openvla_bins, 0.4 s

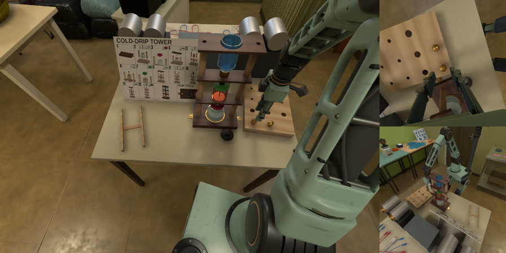R 294 -60 706, 0 51 86, -22 84 -50, 44. Base. Camera 696, 0 -51 -86

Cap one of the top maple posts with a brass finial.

126 138 144 129 130 129 81 128 128 128
